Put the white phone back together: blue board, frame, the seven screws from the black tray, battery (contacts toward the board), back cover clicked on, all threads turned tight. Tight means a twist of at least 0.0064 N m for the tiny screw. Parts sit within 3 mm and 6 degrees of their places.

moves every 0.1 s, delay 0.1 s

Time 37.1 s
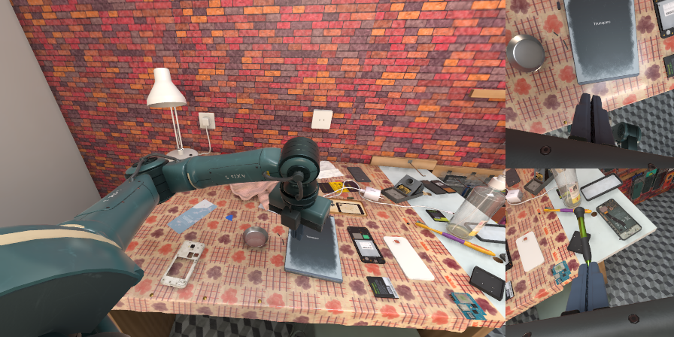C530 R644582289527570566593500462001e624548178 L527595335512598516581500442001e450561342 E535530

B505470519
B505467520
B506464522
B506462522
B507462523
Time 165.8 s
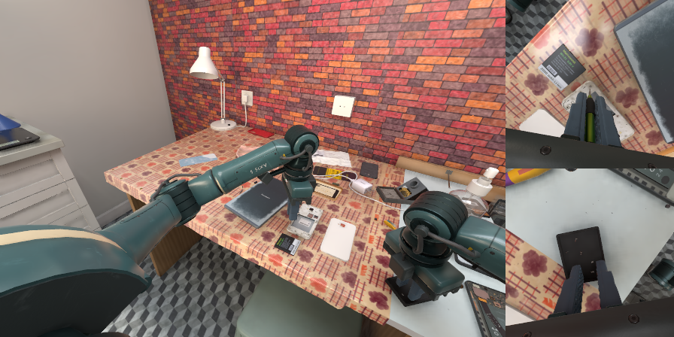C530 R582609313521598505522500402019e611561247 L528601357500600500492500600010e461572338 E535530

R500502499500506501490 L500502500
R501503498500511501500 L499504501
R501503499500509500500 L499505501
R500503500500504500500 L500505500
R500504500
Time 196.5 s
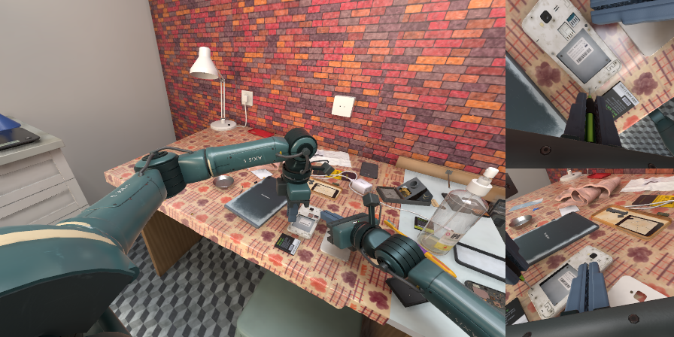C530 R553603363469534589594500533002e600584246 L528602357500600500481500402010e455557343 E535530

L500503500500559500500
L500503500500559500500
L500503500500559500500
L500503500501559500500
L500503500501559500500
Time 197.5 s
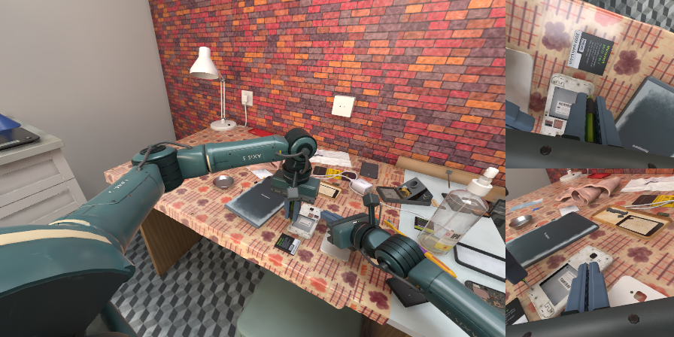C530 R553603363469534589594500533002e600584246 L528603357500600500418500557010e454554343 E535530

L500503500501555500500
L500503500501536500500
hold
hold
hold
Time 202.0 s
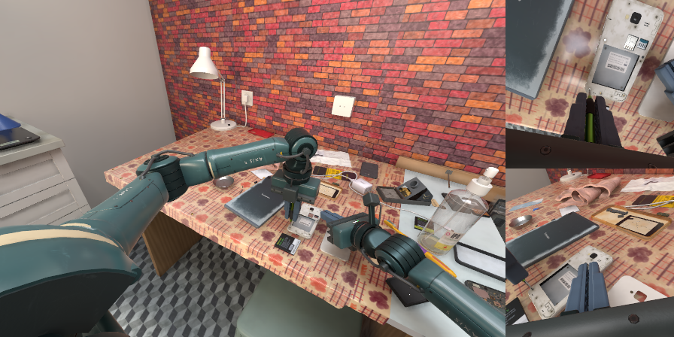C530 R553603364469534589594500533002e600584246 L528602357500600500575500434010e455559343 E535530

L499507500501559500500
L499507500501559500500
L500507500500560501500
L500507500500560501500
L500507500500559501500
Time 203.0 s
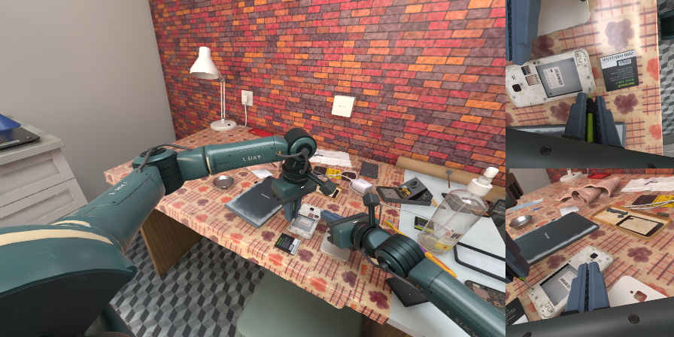C530 R553603364469534589594500533002e600584246 L528602357501600500409501458010e454556343 E535530

L500507500500559501500
L499507500500559500500
L499507500500560500500
L499507500500560501500
L499507500500560501500
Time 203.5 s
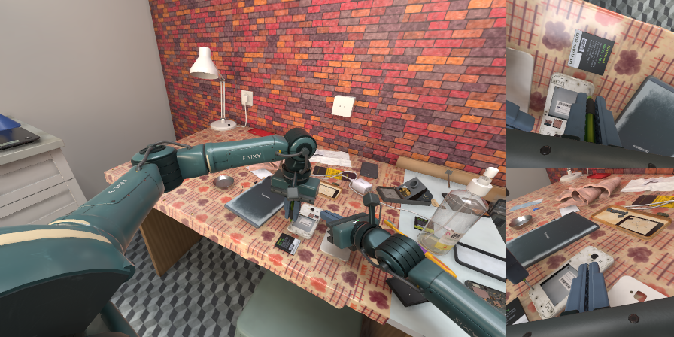C530 R553603363469534589594500533002e600584246 L528602357501600500418501557010e454554343 E535530

L499507500500555501500
L499507500500536501500
hold
hold
L499507500500501500500
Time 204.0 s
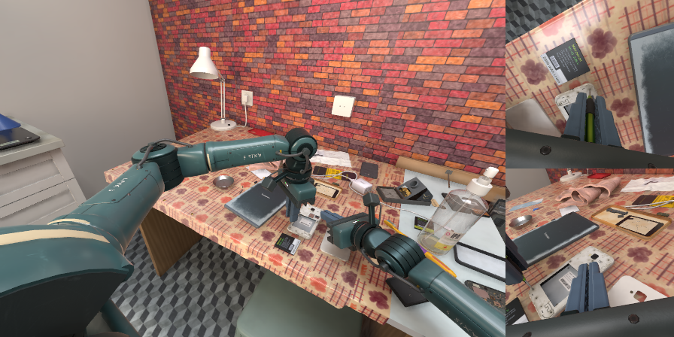C530 R553603364469534589594500533002e600584246 L528603357500600500468500595010e454553343 E535530

hold
hold
R496502514
R492504527
R490505530
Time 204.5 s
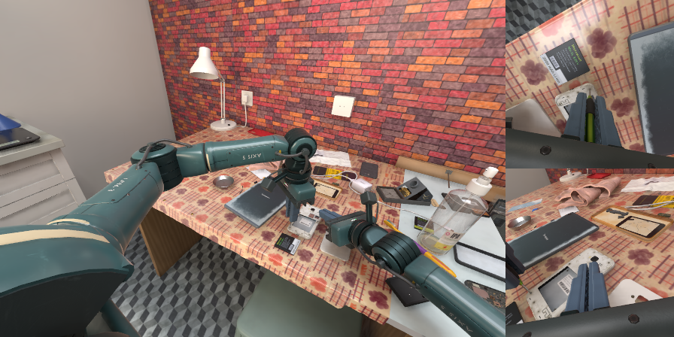C530 R551603367469534589594500533002e599583248 L528603357501600501468500595010e454553344 E535530

R493506524
R496506515
R498506507
R500506502
R500507501
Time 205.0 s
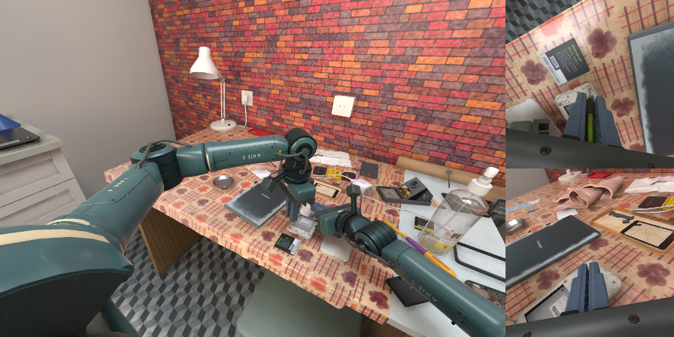C530 R549606376469534589594500533002e591579257 L528603357501600500468500595010e454553343 E535530

hold
hold
hold
R500503500
R500505500500500501500
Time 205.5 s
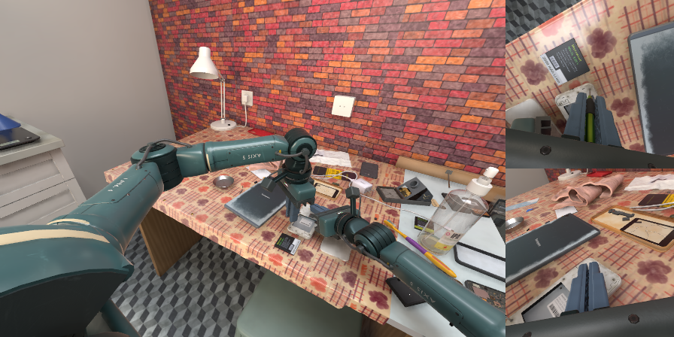C530 R549607376469534589594500533002e591580257 L528603357501600500468500595010e454553343 E535530

R499505501
R499502502
R499501502
R499501502
R500502501
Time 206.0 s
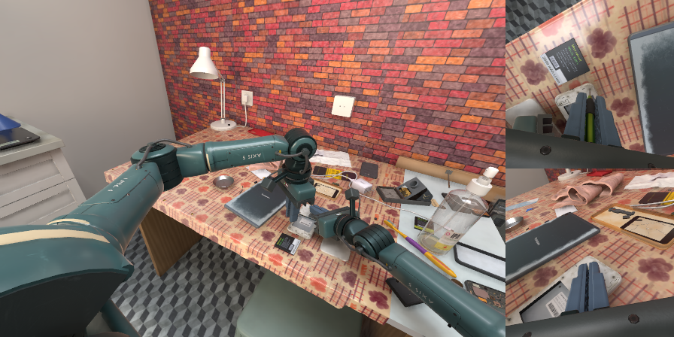C530 R548608376469534589594501533002e590580257 L528603357501600501468500595010e454553343 E535530

hold
R500503500
hold
hold
R500503500500500500511
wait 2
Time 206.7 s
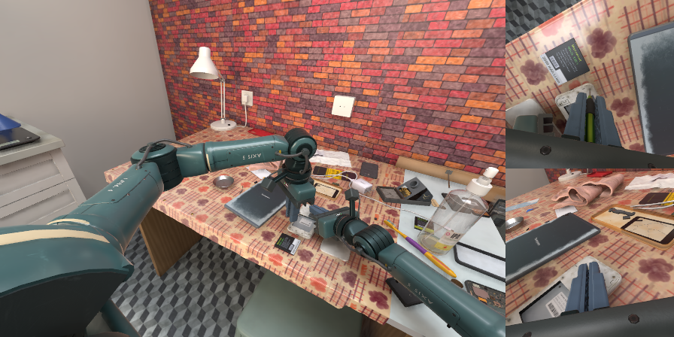C530 R548608376468533589594500533005e590580257 L528603357501600501468500595010e454553343 E535530

hold
hold
hold
R504495494498501499500 L499501500
R507489486498501499506 L499495500
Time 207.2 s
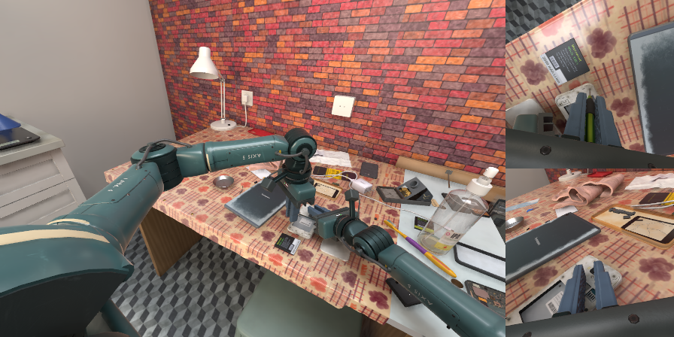C530 R548608376469534589594500533013e591581256 L528602357501600501468500595010e454553343 E535530

R512484472498500499500e525502478 L500491500
R516485462496500498500e532497472 L501490500500497500500
R518492462490500496500e532487478 L503494502500480500500
R517498468484499494500e526477489 L505497504500461500500
R516500472482499493500e521472495 L506499505499449500500
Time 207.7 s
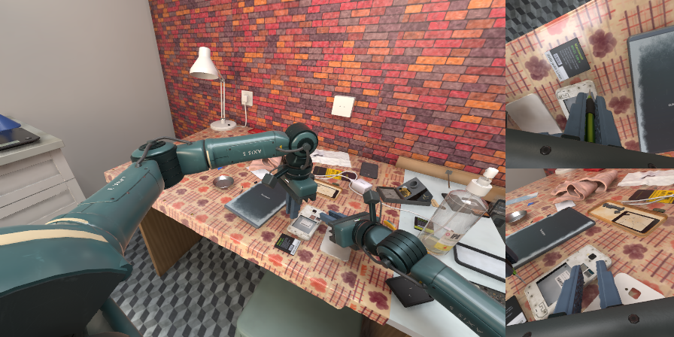C530 R556603360471545585595499532019e605578245 L528599358500600500451500587010e455552343 E535530

R517500472481499492500 L506500505499446500500
R517501472481498492500 L506501504500445500500
R518500472481498492500 L506500505500445500500
R518501471481499492500 L506500505500444500500
R517500470481499493500 L506500505500444500500
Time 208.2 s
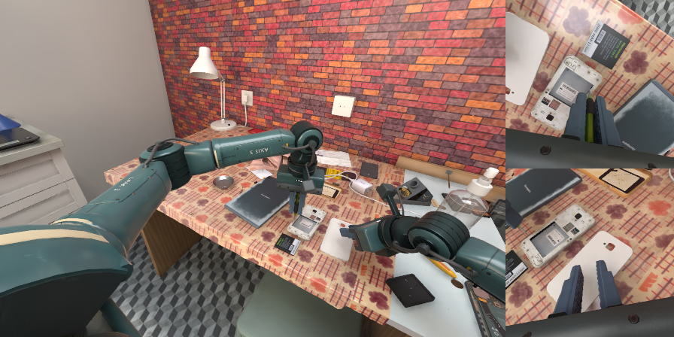C530 R564603346477571567594498535019e611567243 L531599360500600500402500518010e459553343 E535530

R518500471481499493500 L506501505500444500500
R518499471480498493500 L507500505500444499500
R518499471480498492500 L507500505500445499500
R518498470481499492500 L507500506500444500500
R518498470481499493500 L506501505499444500500
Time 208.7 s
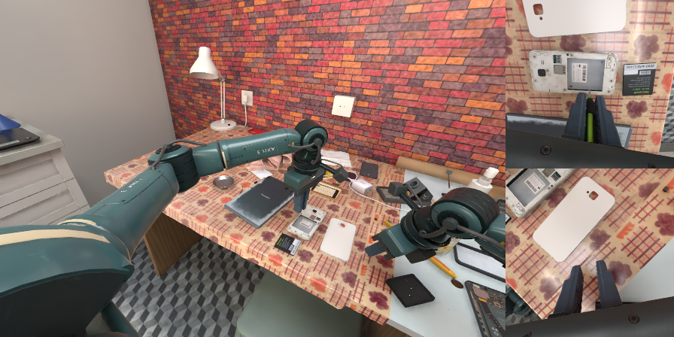C530 R574603329488593534592498538019e614555243 L535599363500600500439500420010e464554343 E535530

R518499471481499493500 L506501505499445500500
R516503473482498493500 L506500505500445500500
R514508477483499494500 L507500505500444500500
R509515484489499497500 L506500505500444500500
R505519492 L506501505500445500500
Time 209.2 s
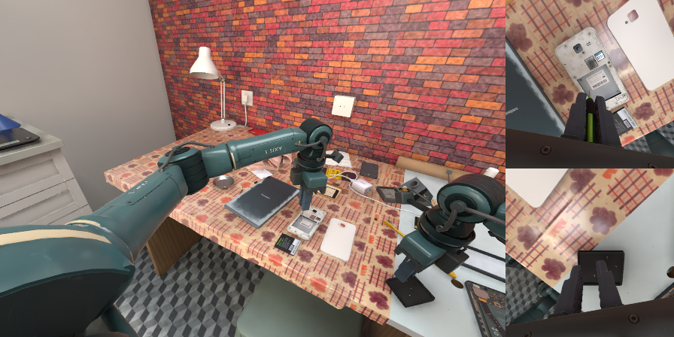C530 R582604316498600504591500541019e614552245 L538599366500600500534500406010e468555342 E535530

R502514496 L506500505500445500500
R501506499 L506500505500444500500
L506500505500444500500
L507500505500444500500
L507500505500444500500
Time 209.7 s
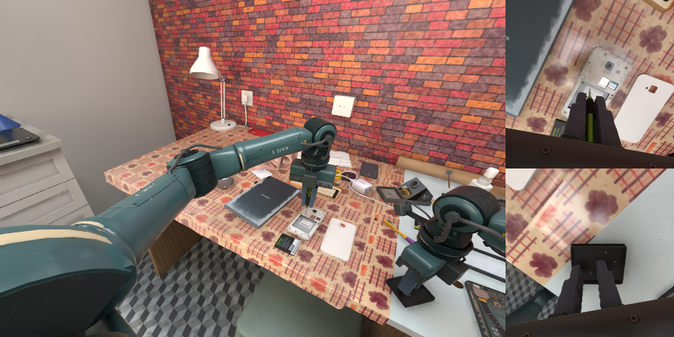C530 R583609314498600502591501541019e614554244 L541600368500600500598500478010e473556341 E535530

L507500505499444499500
L506500505499444499500
L506500505500445500500
L506500505500445501500
L506500505500445500500
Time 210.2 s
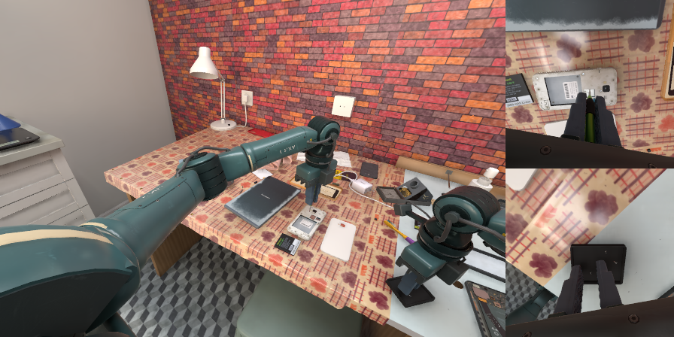C530 R583609314498600502591501541019e614554244 L545600371500600500571500570010e478557340 E535530

L506500505500444500500
L506501505499446500500
L506503504499454500500
L504503503500466500500
L502503502501481500500
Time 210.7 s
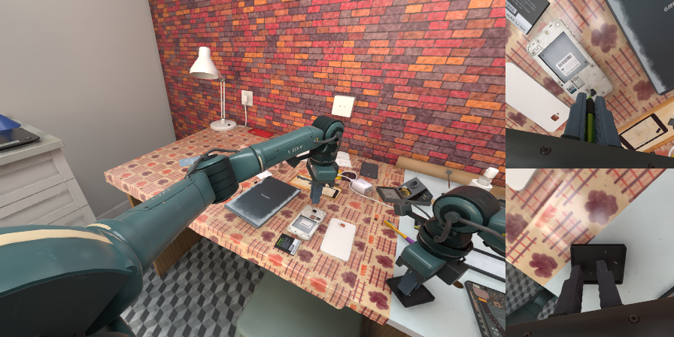C530 R583609314498600502591501541019e614554244 L548600373500600500494500600010e483557338 E535530

L500501501500493500500
hold
hold
R499502499500497499489 L502500497
R499504498501495499500 L504500495
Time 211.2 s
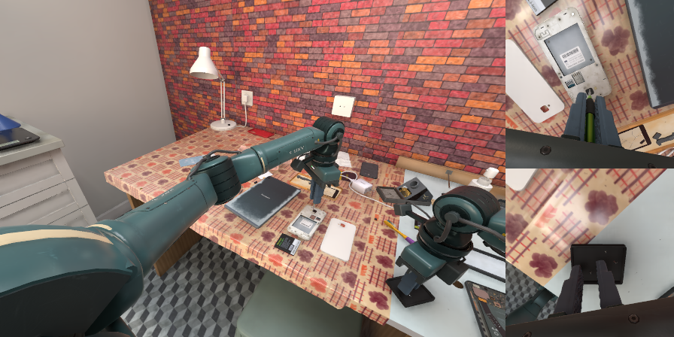C530 R583609314498600502591501541019e614554244 L548601374500600500477500597010e483558338 E535530

R499504499 L504501495
R500503499
R500503500
R500504500
R501505500
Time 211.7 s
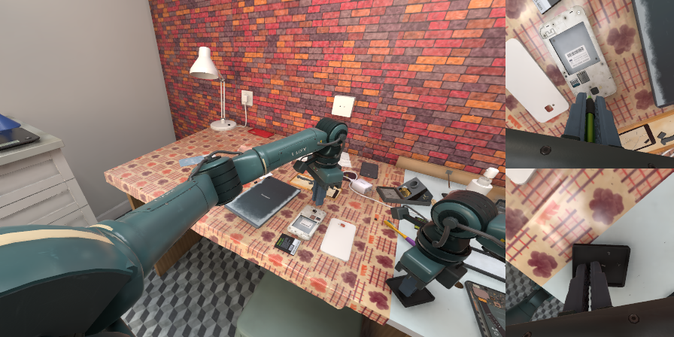C530 R582611314499600503589499545005e614555244 L549601372500600500477500597010e484558338 E535530

R500505500
hold
hold
hold
R500501500500500500495
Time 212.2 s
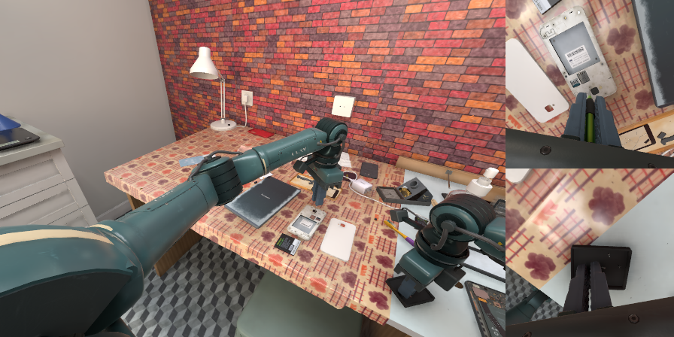C530 R582612314499600503589499545005e614555244 L549601372500600500477500597010e484558338 E535530

hold
hold
hold
hold
hold
R499491501 L499501501
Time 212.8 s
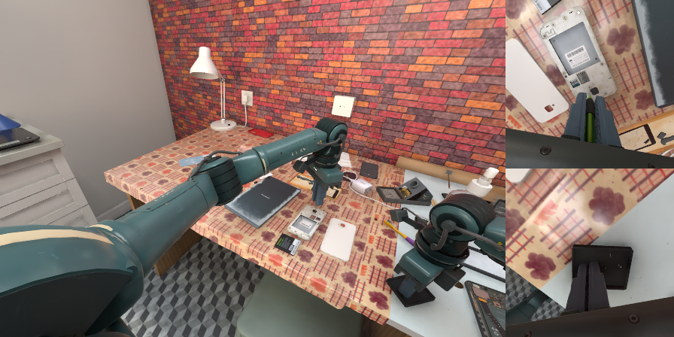C530 R582612314499600503589499545001e614555244 L549601372500600500477500597010e484558338 E535530

R496481503502499501500 L499503501
R489479508507499505500 L499505501
R484484512512499508500 L500505500
R480488515515499510500 L500504500
R479488516516499509500
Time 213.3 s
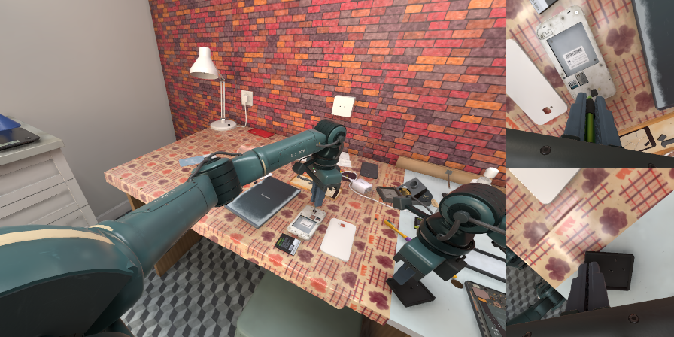C530 R578604317492599515589501546001e615554242 L549602373500600500477500597010e484559338 E535530

R478490516516499509500
R478491516516499510500
R477493516516499510500
R477495516516499509500
R476498516516499509500
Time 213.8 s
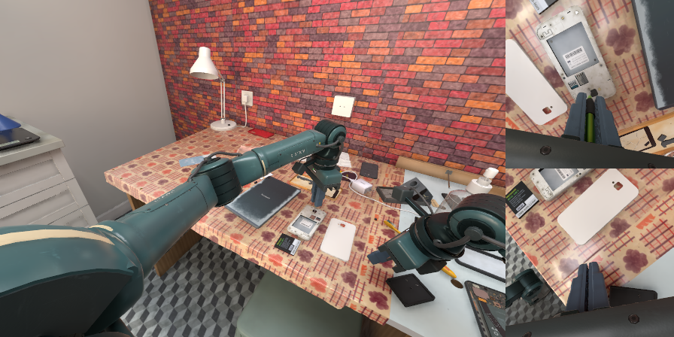C530 R566600326475587542588502548001e617559238 L549602373500600500477500597010e484559338 E535530

R476499516516499509500
R477499515516499509500
R476499515517499509500
R477499515516499509500e495519497
R476499515516499509500
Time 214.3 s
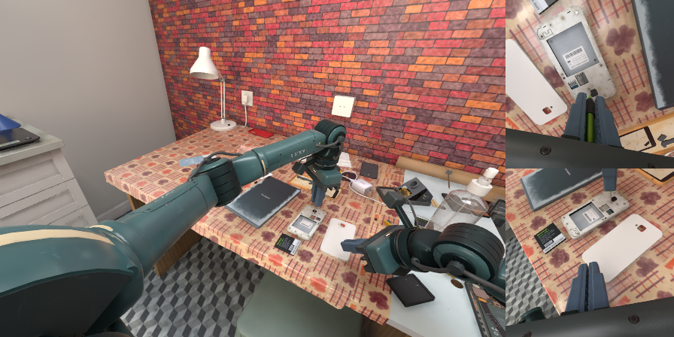C530 R554599334462567564587501550001e615569236 L549602373500600500477500597010e484559338 E535530

R477498515516499509500
R477499514516499509500
R479501514515499509500
R481506513514499508500
R486512511509500505500
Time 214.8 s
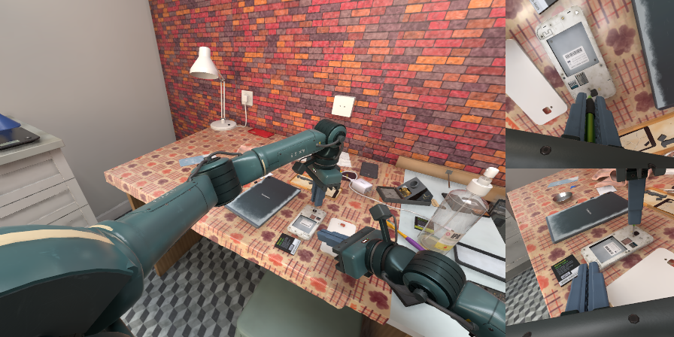C530 R541599342452537579585500552001e608583235 L549602373500600500477500597010e484558338 E535530

R491515509
R496509506
R499504502
hold
hold
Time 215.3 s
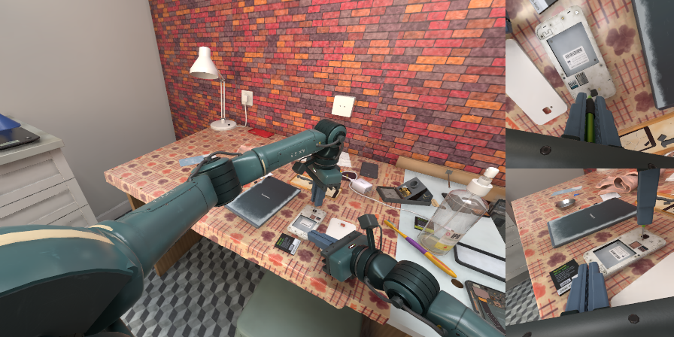C530 R539603344451534581586500552001e605587236 L549602373500600500477500597010e484558338 E535530

hold
L501502499
L501501499
L501502499
hold
L501503500
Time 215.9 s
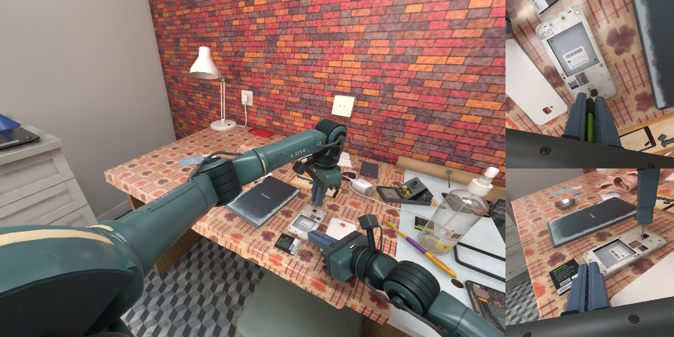C530 R539603344451534580586500552001e605587236 L549602372500600500477500597010e484558338 E535530

hold
hold
hold
hold
L501502499
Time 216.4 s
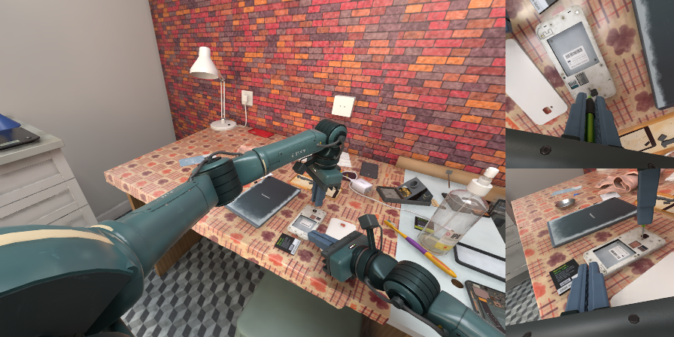C530 R539603344451534580586500552001e605587236 L549602373500600500477500597010e484558338 E535530

L501501499
L501502499
hold
hold
hold
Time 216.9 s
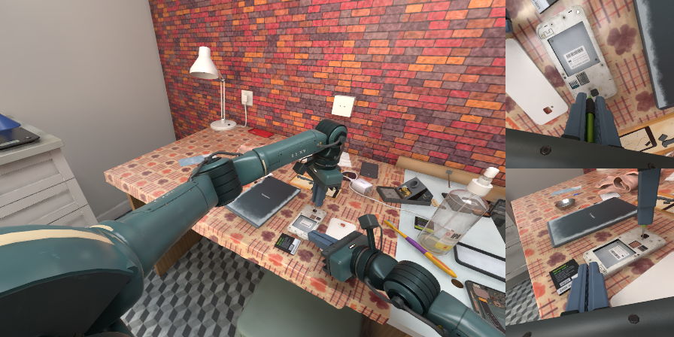C530 R539603344451534580586500552001e605587236 L549602372500600500477500597010e484558338 E535530

L501503500
L501503500500503499500
L500503500500521500500
L500503500500542500500
L500503500500553500500
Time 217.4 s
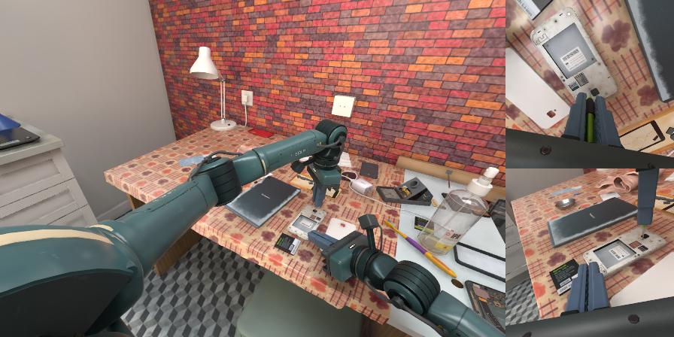C530 R539603344451534580586500552001e605587236 L549602372500600500496500600010e484558338 E535530

L500503500500555500500
L500503500500555500500
L500503500500555500500
L500503500500555500500
L501503500500556500500
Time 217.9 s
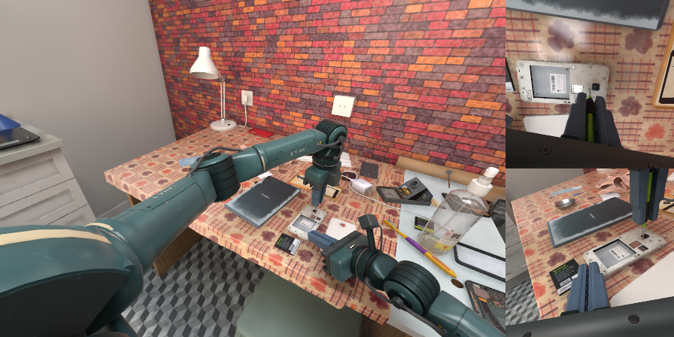C530 R539603344451534580586500552001e605587236 L549602372500600500586500551010e483556339 E535530

L500503500500556500500
L500503500500555499500
L500503500500555499500
L501503500500555500500
L501503500501555500500
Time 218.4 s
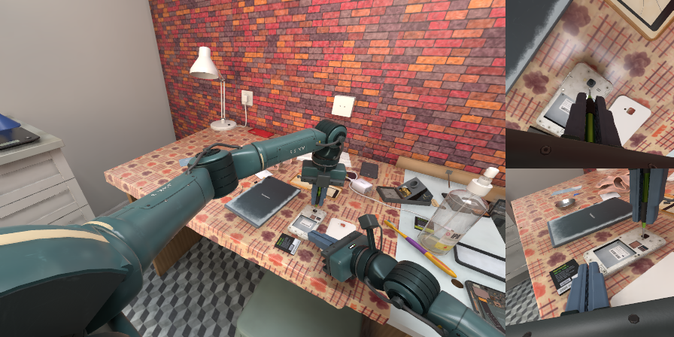C530 R539603344451534580586500552001e605587236 L549602372500600500594500466010e483554339 E535530

L501503500501555500500
L500503500500556500500
L500503500500556500500
L500503500500555500500
L500503500500555500500
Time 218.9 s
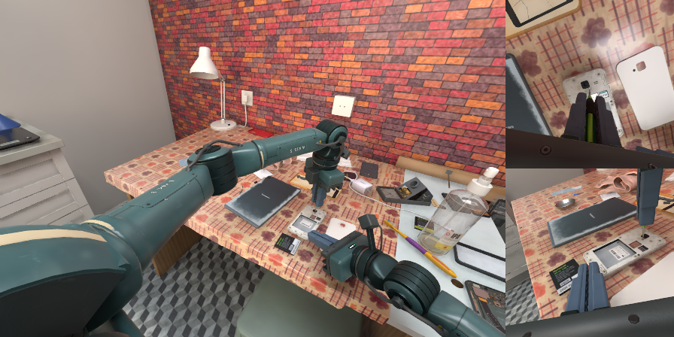C530 R539603344451534580586500552001e605587236 L549602372500600500524500403010e482553339 E535530

L501503501500555500500
L501503501500556500500
L500503500500555500500
L500503500501555499500
L500503500500555499500
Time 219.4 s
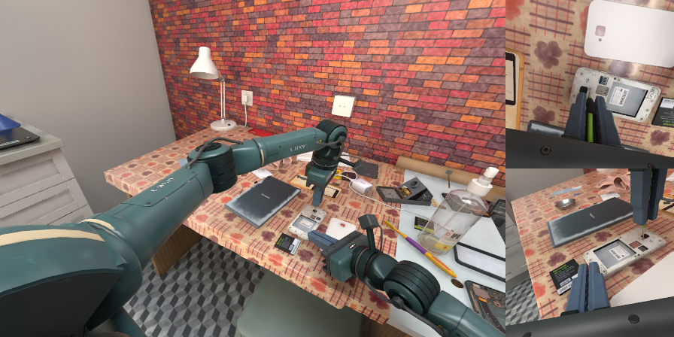C530 R539603344451534580586500552001e605587236 L549602372500600500433500426010e482551339 E535530

L501502500500555500500
L501502500501555501500
L501502500501556500500
L500502500500556500500
L500502501500555500500
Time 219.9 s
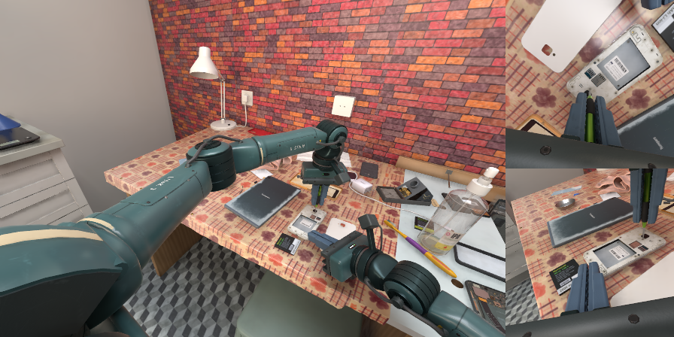C530 R539603344451534580586500552001e605587236 L549602372500600500401500515010e482550340 E535530

L500502501500555500500
L500502500500552500500
L501502500501534500500
hold
hold
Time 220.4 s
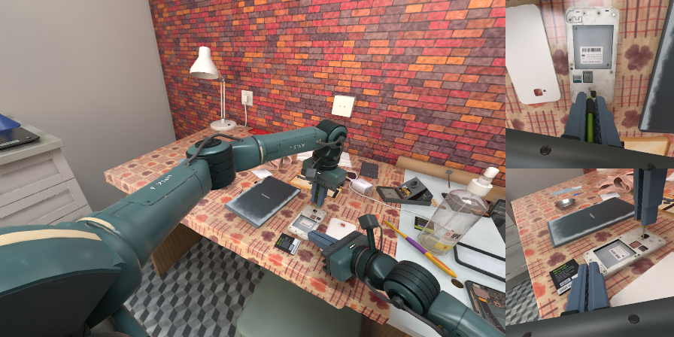C530 R539603344451534580586500552001e605587236 L549602372500600500440500580010e482550340 E535530

hold
L500502500499478499510
L500503500499454499507
L500503501499443500500
L500503501499442500500
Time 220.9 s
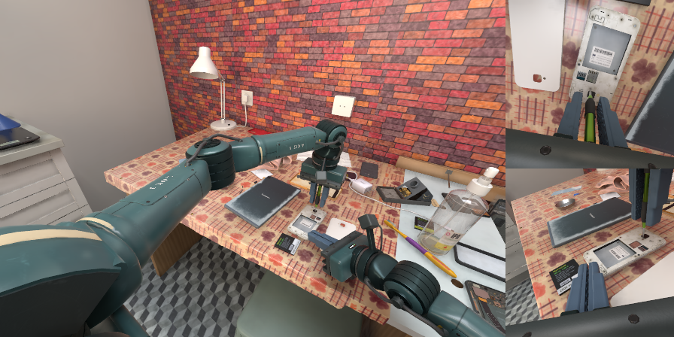C530 R539603344451534580586500552001e605587236 L550602372501600500409500541017e482550340 E535530

L500503500500442500500
L499503500500441500500
L499503500499441500500
L499503500499441500500
L500503500499442500500
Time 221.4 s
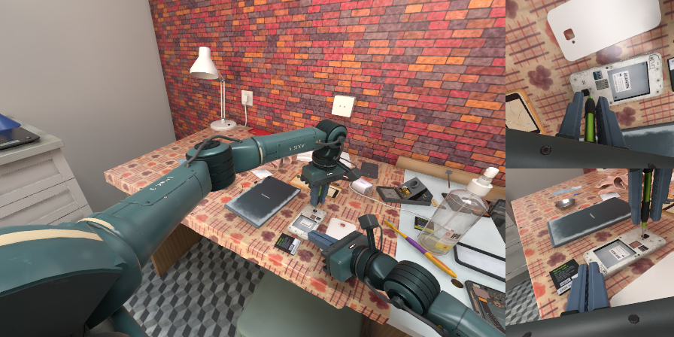C530 R539603344451534580586500552001e605587236 L549602372501600500413501451017e482550340 E535530

L500503500499442500500e501507499
L500504500499441500500
L500504500499442500500
L500504500499442500500
L499504500499441501500
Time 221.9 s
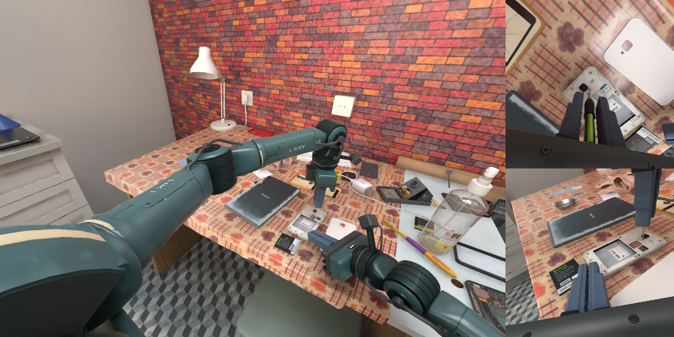C530 R539603344451534580586500552001e605587236 L550602372501600500497500400017e482552339 E535530

L499504500499441501500
L500504500500442500500
L500504500500442500500
L499504501499441500500
L499504500499441500500
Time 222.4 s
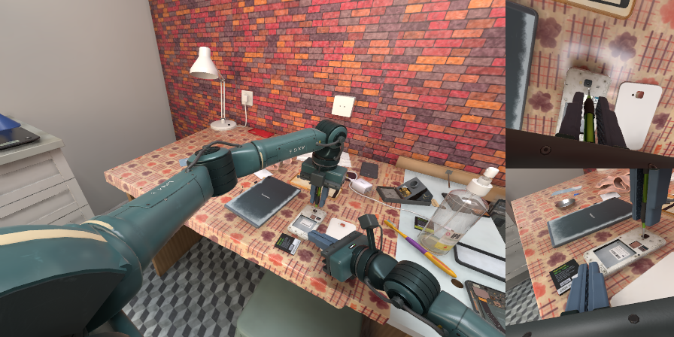C530 R539603344451534580586500552001e605587236 L550602372501600500585500447017e482553339 E535530

L500504500499442501500
L500504500499442501500
L500504500499442500500
L499504500499442500500
L499504500499441500500
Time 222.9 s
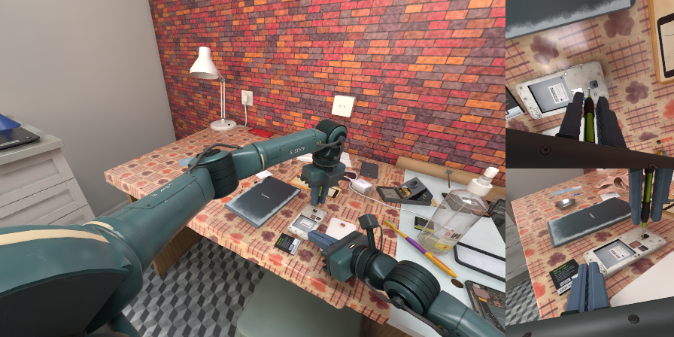C530 R539603344451534580586500552001e605587236 L550602372501600500583499555017e483555339 E535530

L500504500499441501500e502508497
L499505500499441501500
L499505500499442500500
L499505500500449500482
L499505501500487501500
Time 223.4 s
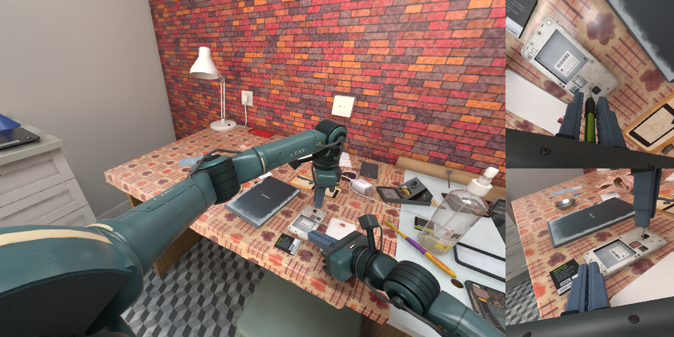C530 R539603344451534581586500552001e605587236 L550602372501600500506500600016e483557338 E535530

L500505500500530501500
L500505500500553500500
L499504500500558500500
L499504500500559500500
L500504501500559501500
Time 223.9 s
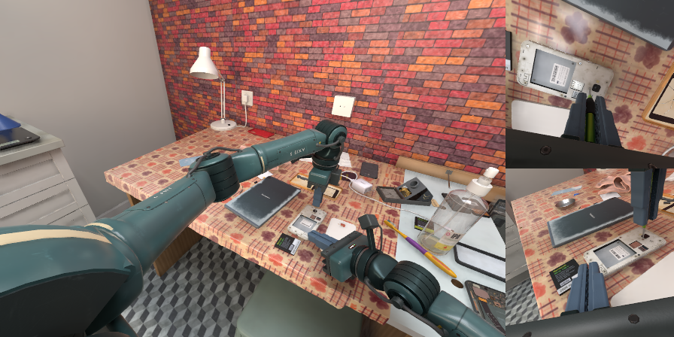C530 R539603344451534580586500552001e605587236 L550602372501600500570499572011e483556339 E535530

L500504501501559501500
L500504501501559500500
L500504501500559499500
L500504501500559500500
L500504501501559500500
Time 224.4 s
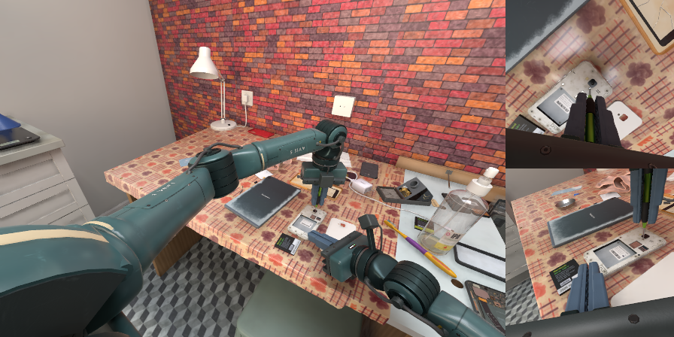C530 R539603344451534580586500552001e605587236 L550602372500600499599500485011e483554339 E535530

L500504500501559500500
L500504501501559499500
L500504501500559500500
L501504501500559500500
L501504500501559500500
